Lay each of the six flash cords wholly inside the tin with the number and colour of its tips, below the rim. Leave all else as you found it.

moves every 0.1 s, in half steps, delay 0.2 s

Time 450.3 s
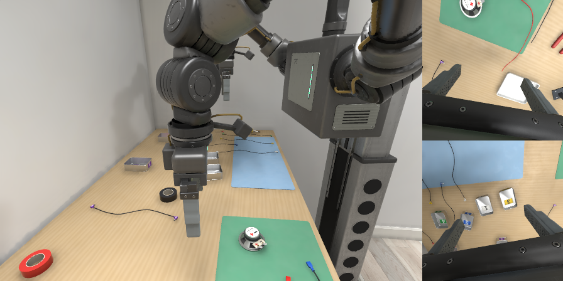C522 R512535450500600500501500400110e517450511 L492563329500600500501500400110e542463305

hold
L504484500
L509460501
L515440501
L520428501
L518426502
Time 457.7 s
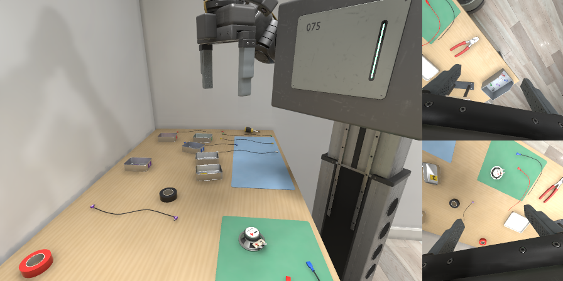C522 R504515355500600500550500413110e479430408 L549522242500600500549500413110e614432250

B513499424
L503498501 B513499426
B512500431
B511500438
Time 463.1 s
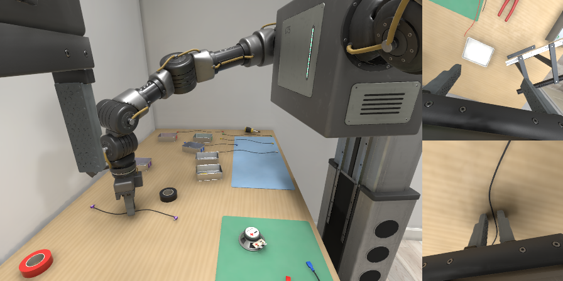C522 R438607382500600500472500596019e476510422 L475521277500600500503500400110e531432255

R500500500
hold
hold
hold
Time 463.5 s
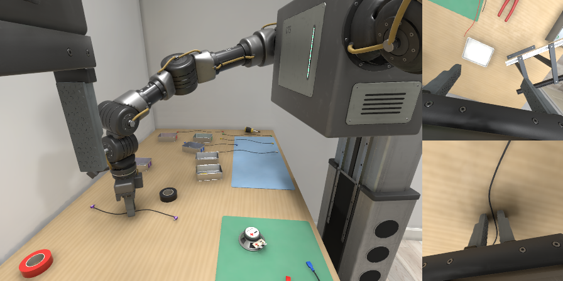C522 R438607382500600500471500596019e476511421 L475521277500600500503500400110e531432255

hold
hold
R501500502
R501498504500500500497
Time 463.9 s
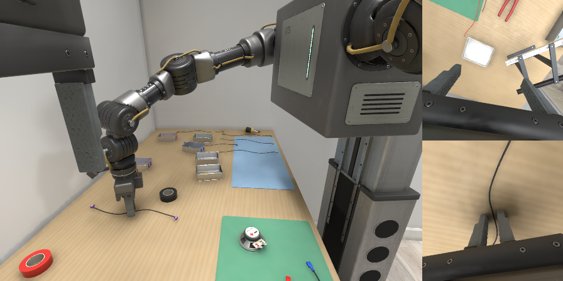C522 R438607381500600500472500596019e476511422 L475521277500600500503500400110e531432255

hold
hold
R500500500500500500497
hold
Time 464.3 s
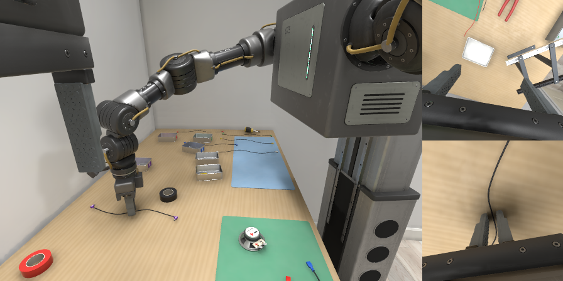C522 R438607382500600500472500596016e475511422 L475521277500600500503500400110e531432255

R500500500502500499497
hold
R500500500500500500497
hold
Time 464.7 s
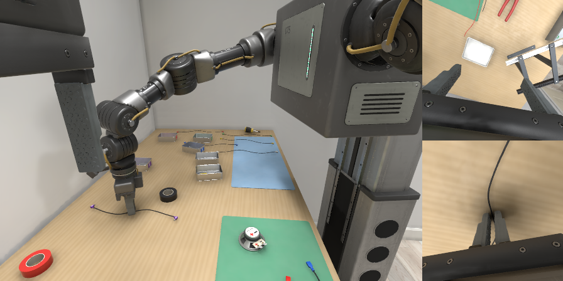C522 R438607382500600500472500596009e476511422 L475521277500600500503500400110e531432255

R501500502500500500497
hold
hold
hold
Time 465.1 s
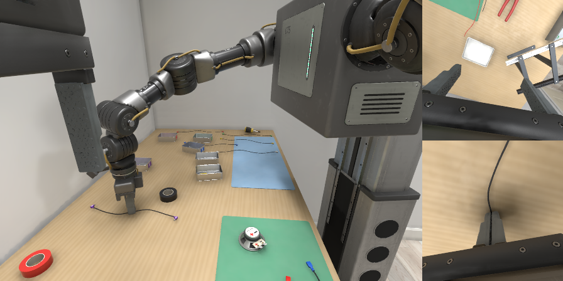C522 R438607382500600500472500596001e476511422 L475521277500600500503500400110e531432255

hold
R500492500
R501482502498500501500
R500468504
R498456507
R498440507500504500500
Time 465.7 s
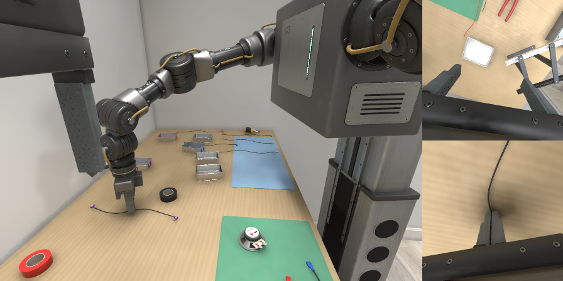C522 R438606382500600500472500596001e475509423 L475521277500600500503500400110e531432255

R500428511499508498500
R497422510499516498500e488442524
R496418512500526500500e489426521
R497420516500538500500e492430524
